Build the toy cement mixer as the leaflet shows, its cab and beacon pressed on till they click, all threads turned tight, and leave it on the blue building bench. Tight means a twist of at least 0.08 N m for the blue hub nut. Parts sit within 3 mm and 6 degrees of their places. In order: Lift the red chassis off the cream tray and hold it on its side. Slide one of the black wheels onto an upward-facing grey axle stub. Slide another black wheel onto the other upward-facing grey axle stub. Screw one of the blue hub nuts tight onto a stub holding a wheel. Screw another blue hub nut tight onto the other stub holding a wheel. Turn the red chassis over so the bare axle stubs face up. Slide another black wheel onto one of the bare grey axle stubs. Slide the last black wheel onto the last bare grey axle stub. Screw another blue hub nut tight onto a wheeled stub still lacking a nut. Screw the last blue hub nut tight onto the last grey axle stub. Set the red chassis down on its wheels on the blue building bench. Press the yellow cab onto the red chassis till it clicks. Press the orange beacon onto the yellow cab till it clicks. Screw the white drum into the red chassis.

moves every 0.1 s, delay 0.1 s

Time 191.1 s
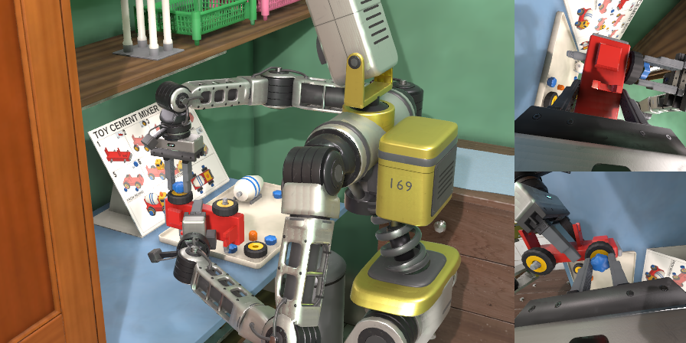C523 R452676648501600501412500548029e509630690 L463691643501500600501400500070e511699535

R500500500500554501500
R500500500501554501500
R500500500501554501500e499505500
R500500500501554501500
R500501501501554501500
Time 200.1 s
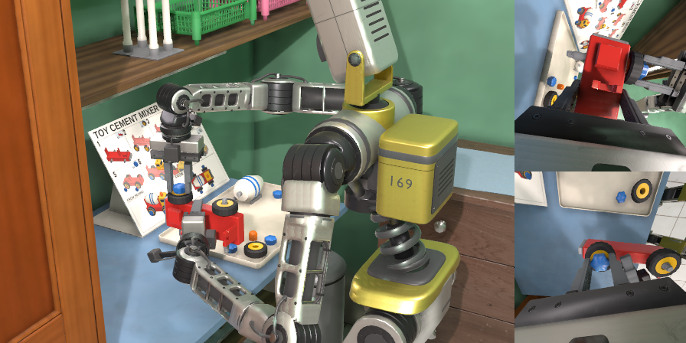C523 R452677648500600501598501479031e509634690 L463691643502500600500400500070e511697535

hold
R500500500500501500513
hold
hold
hold
R500500500500496500500
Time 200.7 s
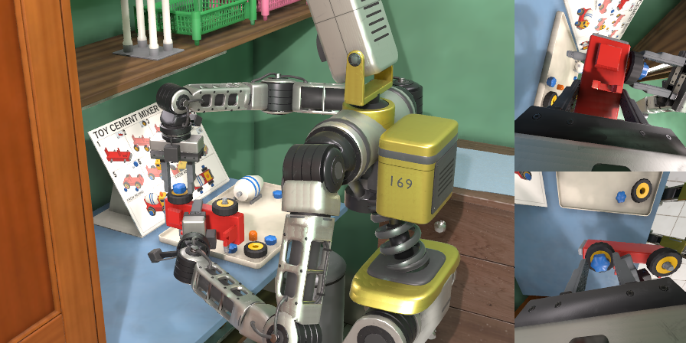C523 R452677648500600501598500479044e509634690 L463691643501500600500400500070e511698535

R500500500500485500500
R500500500500473500500
R500499500500461500500
R500499500500454499500
R500500500500451499500
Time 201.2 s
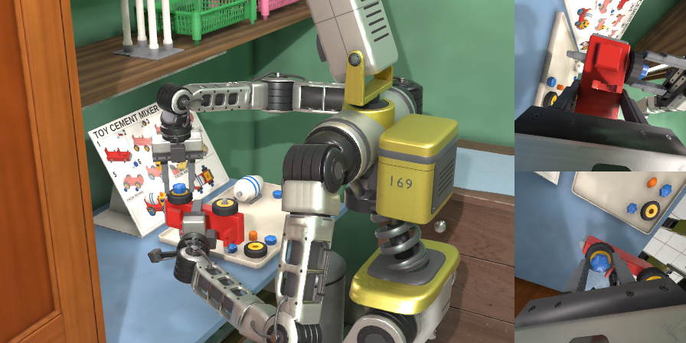C523 R452677648500600501597500524044e509633690 L463691643501500600500400500070e512698535

R500500500500451500500
R500500500500451500500
R500500500500450499500
R500500500500450499500
R500500500500450500500
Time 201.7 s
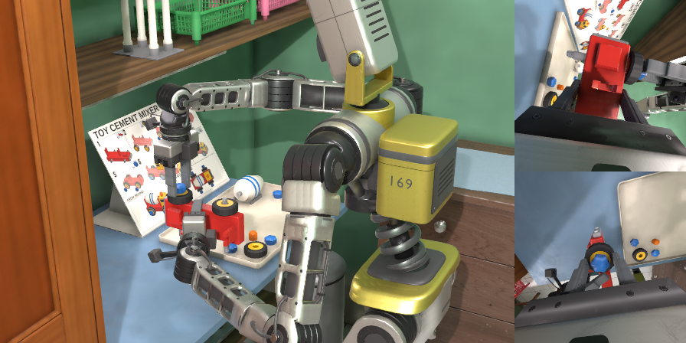C523 R452677648500600501541499591044e509632690 L463691643501500600500400500070e512698535

R501500500500450500500
R500500500500453500500
R500499500500461500500
R500497501500471500500
R502489503500484500500
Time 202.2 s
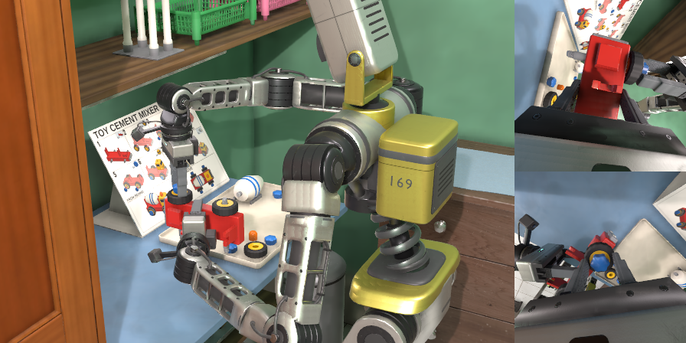C523 R452677648499600501462499592044e509631691 L463691643501500600500400500070e511698535

R506485509500494500500
R514492524500498500500
R522502538500498499500
R526508545500497499500e526511543
R527511547500496500497e529513541
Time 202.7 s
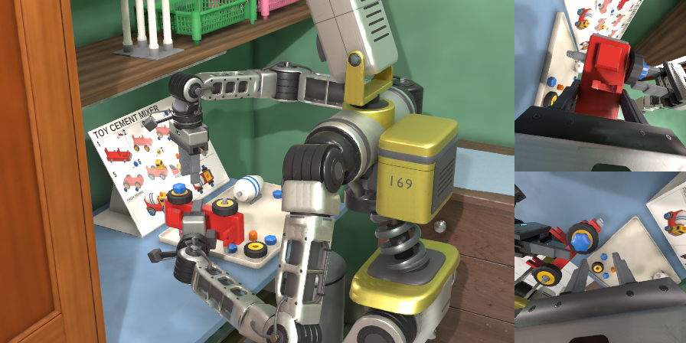C523 R459674660500600501451499587044e514629701 L463691643501500600500400500070e511698535

R527512547500496500500
R527511547500496499500
R528512547500496499500
R528512547500497499500
R527513547500497499500
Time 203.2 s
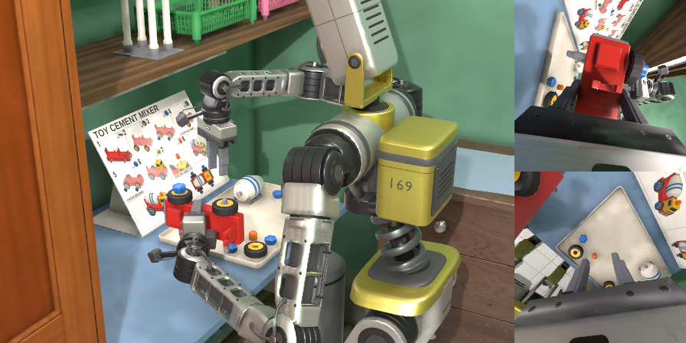C523 R474680685499600501445499583041e533635721 L463691643501500600500400500070e511698535

R527512547500496500500
R527512547500496500500
R527512547500496500500
R527512547500496499500
R527513547500497499500
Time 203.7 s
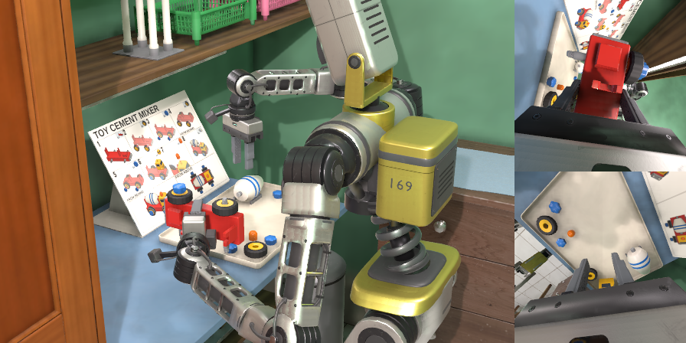C523 R489687710499600500439499579041e555638733 L463691643501500600500400500070e511698535

R527514547500497500500
R526518545500496500500
R525523543500496500500
R523530539500496500500
R521536536500496500500
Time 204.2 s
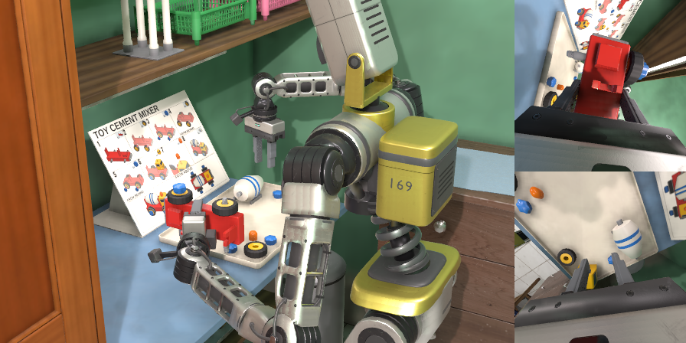C523 R503697734500600500434500575041e574640736 L463691643501500600500400500070e511698535

R518540531501496500500
R515539525501497500500e507506499
R511534519500498500500
R506525510500498500500
R502517503
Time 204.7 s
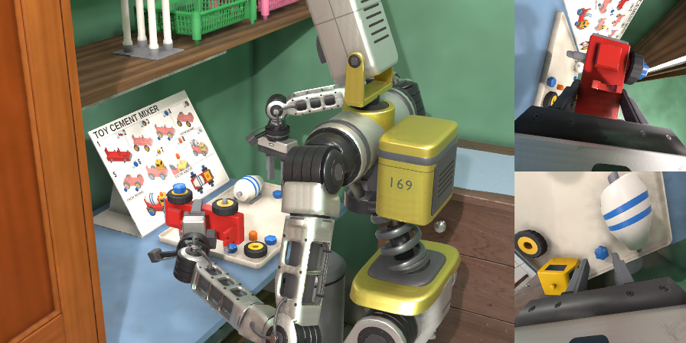C523 R511716748500600500429500571041e580644736 L463691643501500600500400500070e511698535

R499508500
hold
hold
R500504500
R500509500
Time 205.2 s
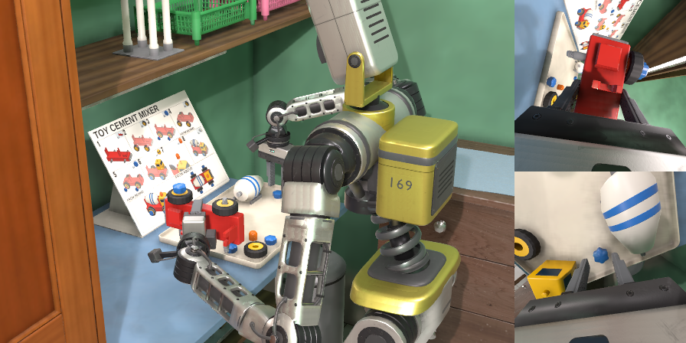C523 R511719748500600500429500570041e579645735 L463691643501500600500400500070e511698535

R501514501
R501514501
R501512500
R500507500
R500504500
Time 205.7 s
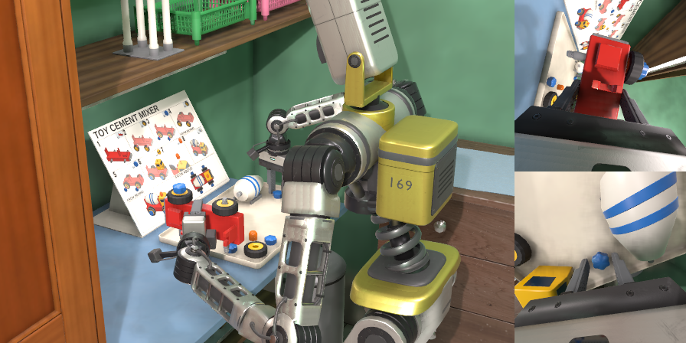C523 R511726748500600500429500570041e578648735 L463691643501500600500400500070e511698535

R500501500
R500500500
R500499500500500500460
R500500500
R500500500
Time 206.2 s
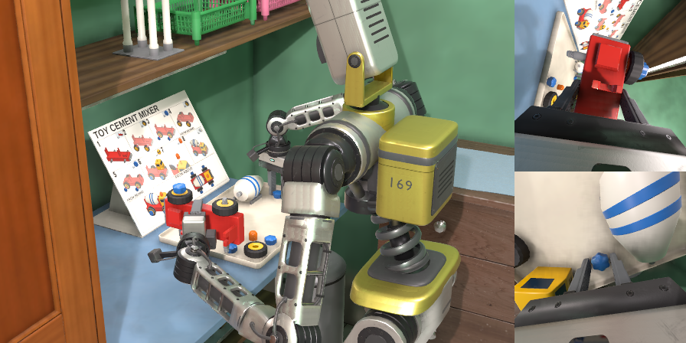C523 R511726748500600500429500570029e578648735 L463691643501500600500400500070e511698535

hold
R500499500
R500493500
R500486499
R498476492500497500500
R495469484500494500500
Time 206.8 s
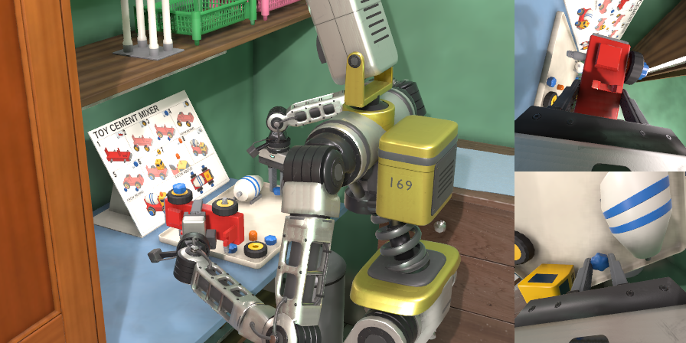C523 R511722747500600500428500570029e579647735 L463691643501500600500400500070e511698535

R492466473500491500500
R490467463500488500500
R489468458500487500500
R488469457499486500500
R488470456499486499500
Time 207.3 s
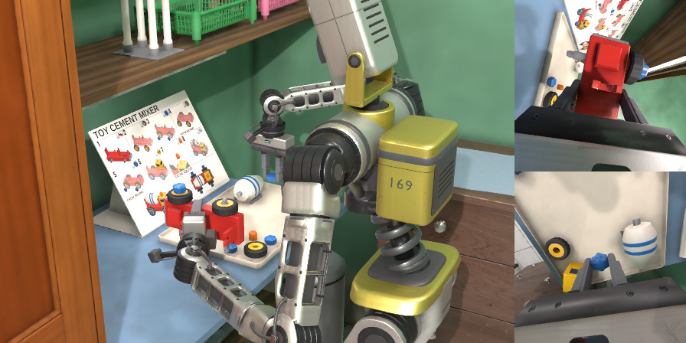C523 R506705730499600501416499554029e578643736 L463691643501500600500400500070e511698535

R488472455500486499500e479492500
R487474454500486500500
R487477453500485500500
R487480452499485500500
R487482451499486500500
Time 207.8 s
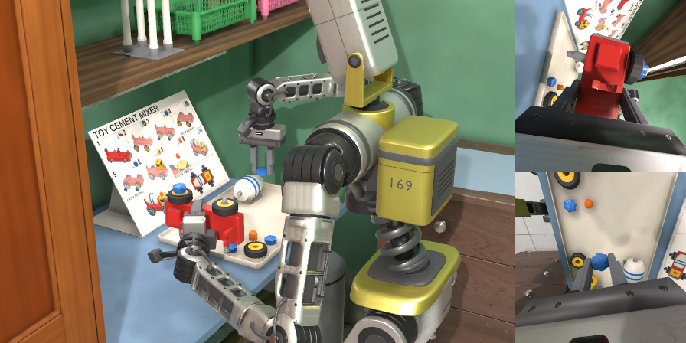C523 R499691706500600501405500530029e567639735 L463691643501500600500400500070e511698535

R486483450500486500500
R486483450500486500500
R486484450500486500500
R487485450500486500500
R486485450499486500500
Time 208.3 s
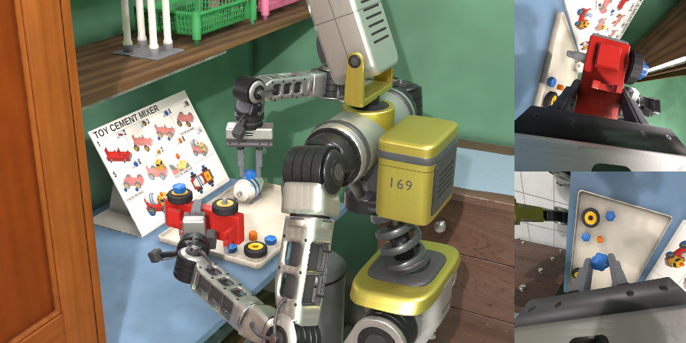C523 R492682679500600501400500504029e546637729 L463691643501500600500400500070e511698535

R486484450499486500500
R486484450500486500500
R487484449500486500500e464479467 Le500499500
R487485450499486500500e468474465
R487485451499486500500e472479464
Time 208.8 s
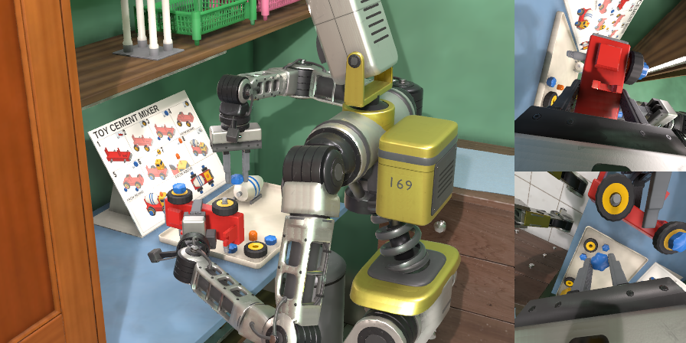C523 R484673652500600501402501478029e524631714 L463691643501500600500400500070e511698535

R488488455500487500500
R489491461500488501500
R493498474499491501500
R496504487499494501500
R499505496500497500500
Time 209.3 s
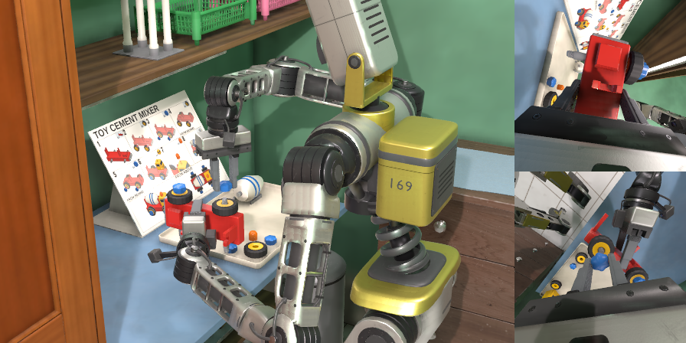C523 R479669633500600500409500458029e512625696 L463691643501500600500400500070e511698535

hold
R500500500
hold
R500500500
R501503500
R501506500
R500506500
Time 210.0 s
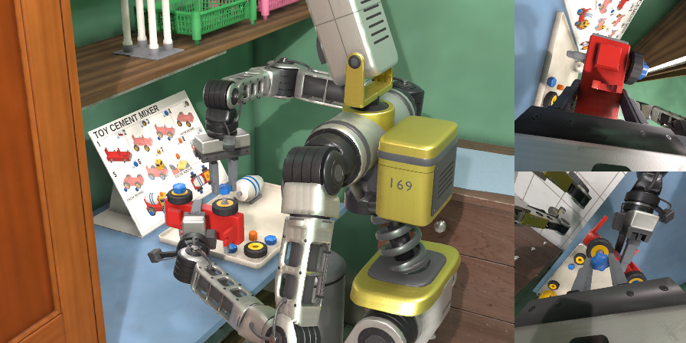C523 R479671632500600500410500457029e512625696 L463691643501500600500400500070e511698535

R500505500
R500504500
R500504500
R500504500
R500504500
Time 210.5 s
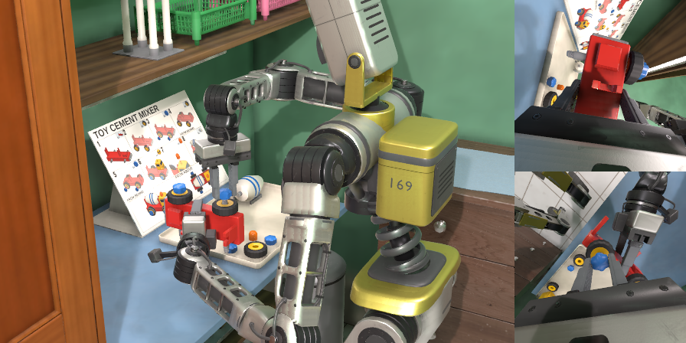C523 R479673632500600500410500457029e512627696 L463691643501500600500400500070e511698535

R500503500
R500503500
hold
R500502500501502500500
R501502500501513500500
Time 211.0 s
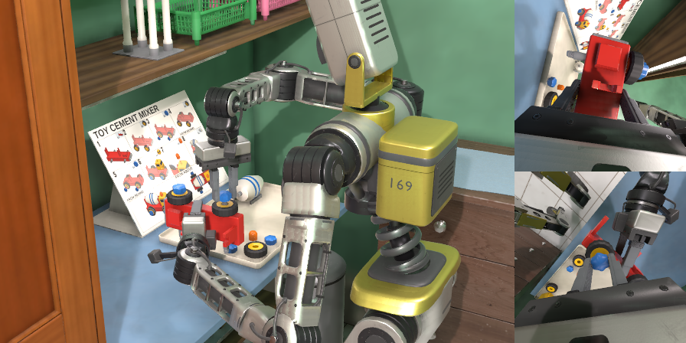C523 R478674632500600500410500457029e512627696 L463691643501500600500400500070e511698535

R500502501500527499500
R500502501500540499500
R500502500500549500500
R501502500500554500500
R500502500500555500500
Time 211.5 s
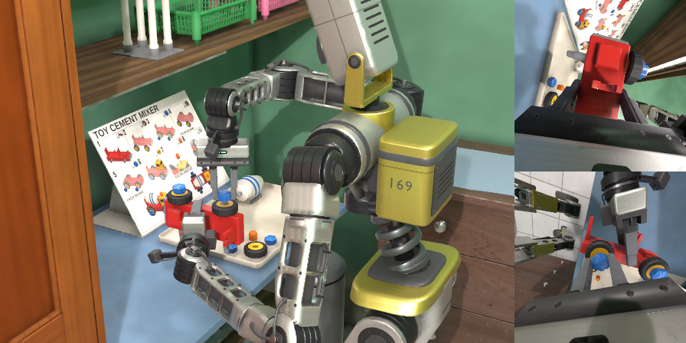C523 R479674632499600501400499509029e512627696 L463691643501500600500400500070e511698535

R500502500500555500500
R500502500500555500500
R500502500500555500500
R500502500500554500500
R500502500500554500500
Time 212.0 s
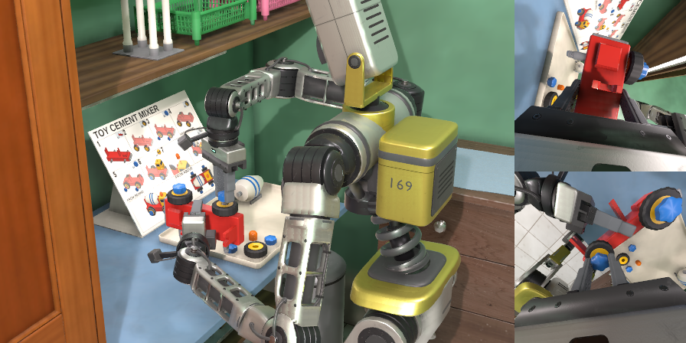C523 R479674632500600501454499589029e512625696 L463691643501500600500400500070e511698535

R500502500500555500500
R499502500500555500500
R499502500500555500500
R499502500500555501500
R499502500500555501500
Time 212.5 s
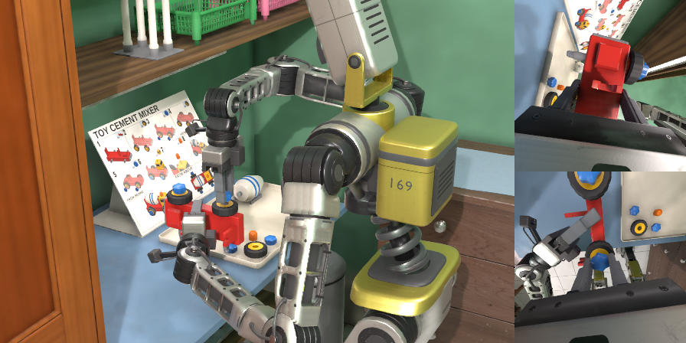C523 R479675632500600501549499587029e512623696 L463691643501500600500400500070e511698535

R499501500500555501500e500499500
R499501500500553500500
R499502500500546500500
R499501500500536501500
R500499500500521501500
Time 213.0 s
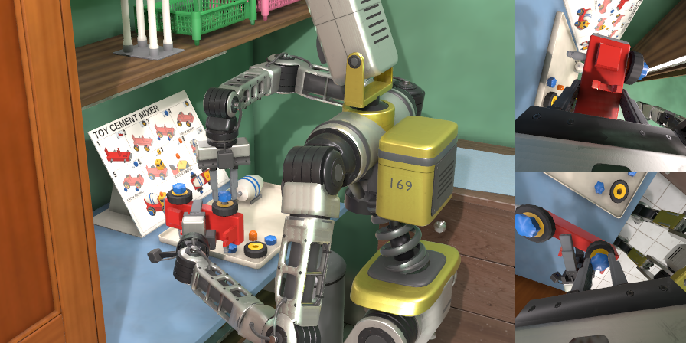C523 R479675632500600500599499512029e512622696 L463691643501500600500400500070e511698535

R500496501
hold
R499497500
hold
hold
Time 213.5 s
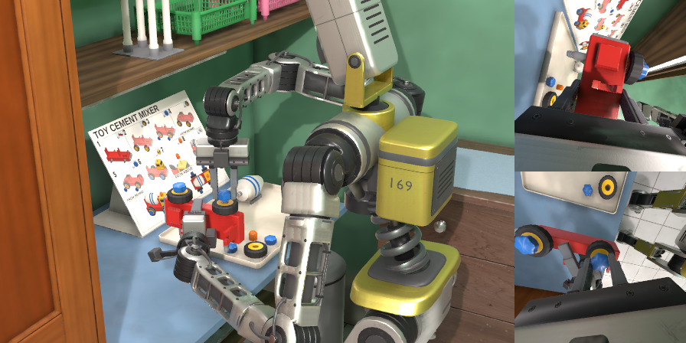C523 R479674632501600500600499493029e512621696 L463690643501500600500400500070e511698535

R500500500500500500500
hold
hold
hold
R500499500500500500511
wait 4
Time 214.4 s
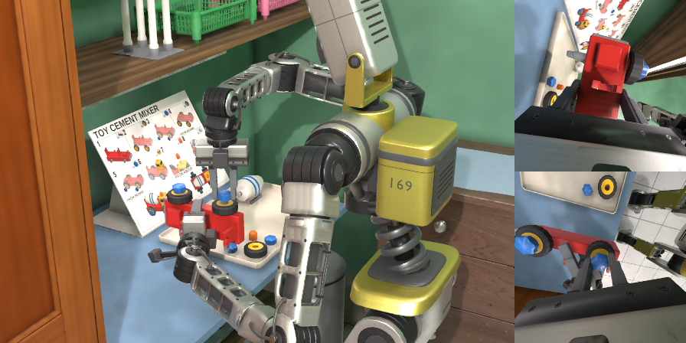C523 R479674632501600500600499493029e512621696 L463691643501500600499400500070e511698535

hold
hold
R500500500500491501500
R500499500500477501500
R500499500500463500500
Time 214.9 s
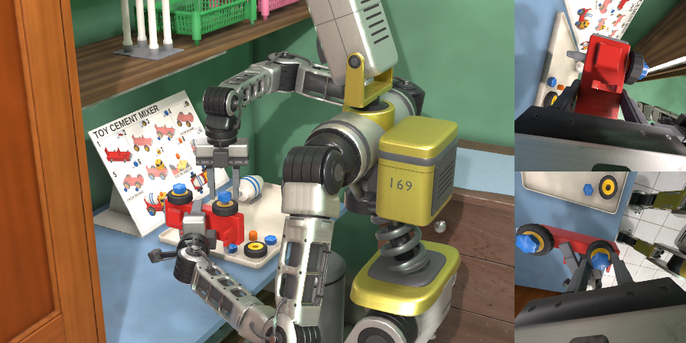C523 R478674632500600500600500498040e512621696 L463691643501500600500400500070e511698535

R500500500500453500500
R500501500500448500500
R500502500500447500500
R500501500500446500500
R500501500500446500500
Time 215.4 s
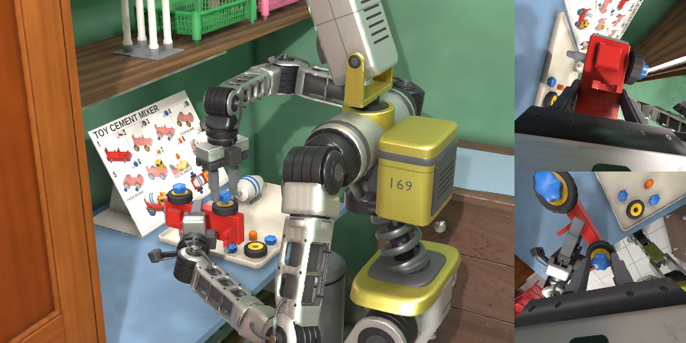C523 R478674632500600500568500573040e512623696 L463691643501500600500400500070e511698535

R500501500500446500500
R500501500500446500500
R500501500500446500500
R501501500500446500500
R501501500500446500500
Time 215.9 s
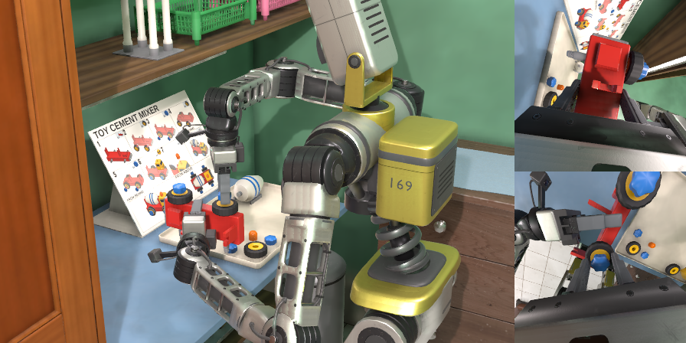C523 R478675632500600500476500597040e512625696 L463691643501500600500400500070e511698535

R500500500500447500500
R500500500500447500500
R500500500500446500500
R500500500500446500500
R500500500500446500500
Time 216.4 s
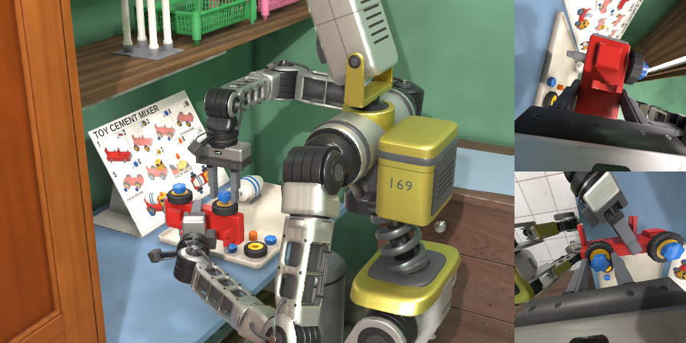C523 R479675632500600500406500534040e512627696 L463691643501500600500400500070e511698535

R500500500501446499500
R500500500501446499500
R500500500500446500500
R500500500499446500500
R500500500500446500500
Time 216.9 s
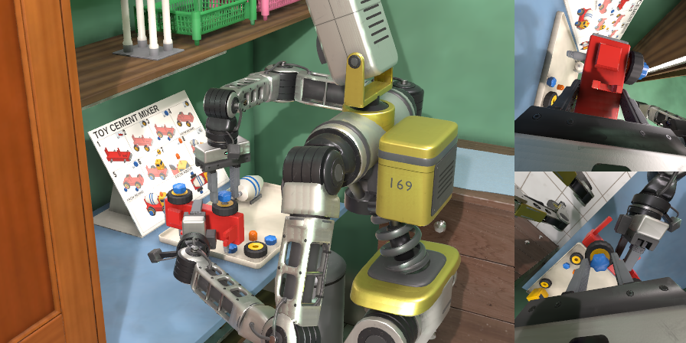C523 R478675632500600501421500439040e512628696 L463691643501500600500400500070e511698535

R500500500500447500500
R500500500500447499500
R500500500501446499500
R500500500501452500500
R500500500500461500500
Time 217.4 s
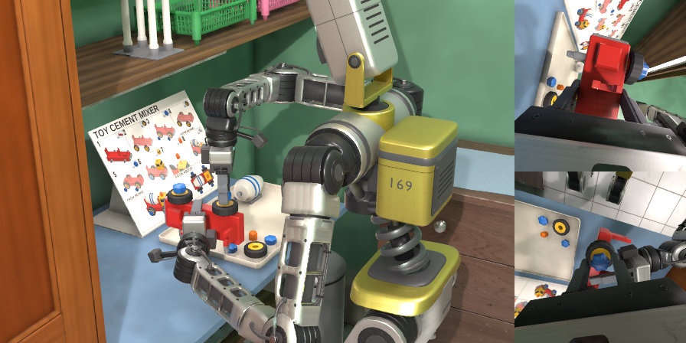C523 R478675632500600501507501400040e512629695 L463691643501500600500400500070e511698535

R501500500500476500500
R500500500500490500500
R500500500
R500500500500500500486
hold
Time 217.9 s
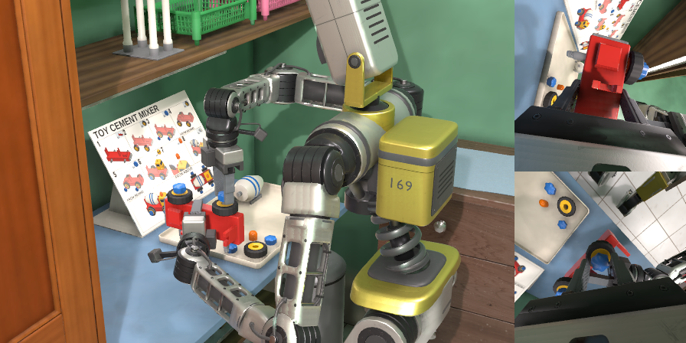C523 R478675632500600501544501410040e512629695 L463691643501500600500400500070e511698535

hold
hold
R500500500500501500500
R500500500500510500495
R500500500500523500500
R500500500500536500500
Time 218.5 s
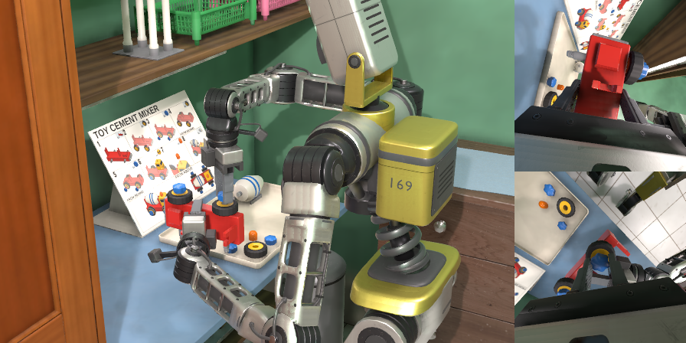C523 R478675632500600501539501408029e512629695 L463691643501500600500400500070e511698535

R500500500500547500500
R500500500500552501500
R500500500500554501500
R500500500500554501500
R500500500500554500500
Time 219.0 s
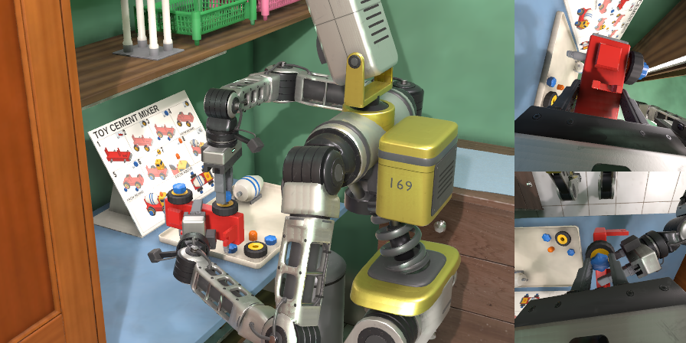C523 R478675632500600501458501409029e512628696 L463691643501500600500400500070e511698535

R500500500500554501500
R500500500500554501500
R500500500499554501500
R500500500499554501500
R500500500500554501500e500500500
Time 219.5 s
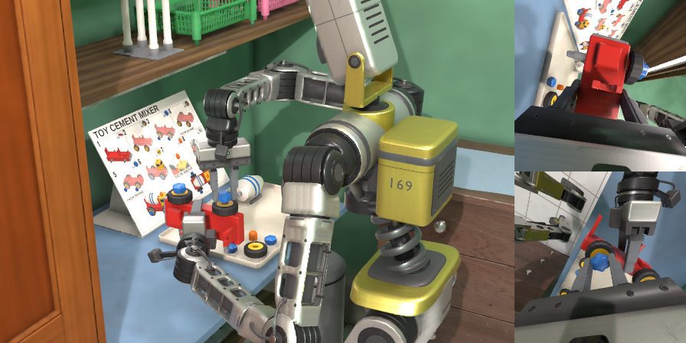C523 R479675632500600501401500486029e512627696 L463691643501500600500400500070e511698535

R500500500500554501500
R499500500500554501500
R499500500500554501500
R499500500501554501500
R500500500501554501500
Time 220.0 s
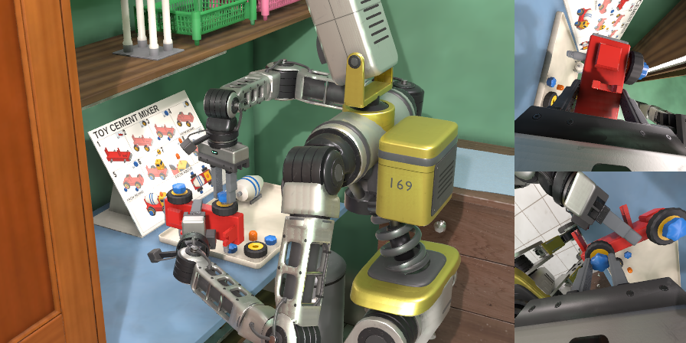C523 R479675632500600500434500575029e512626696 L463691643501500600500400500070e511698535

R500500500500554501500
R500500500500554501500
R499500500501554500500
R499500500501554500500
R500500500500554500500
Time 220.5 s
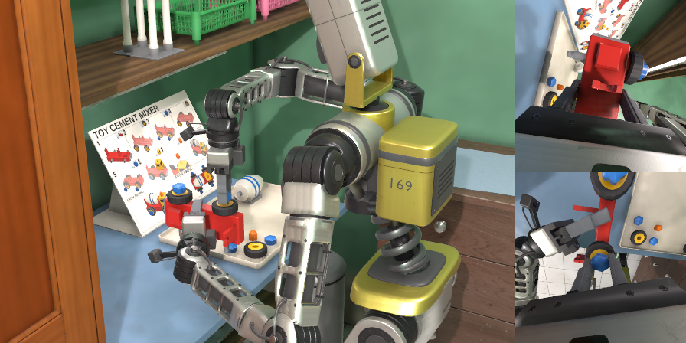C523 R479675632500600500526500596029e512625696 L463691643501500600499400500070e511698535

R500501501500554500500
R500501500500554500500
R500500500501553500500
R500500500501547500500e500500500
R500500500500539500500
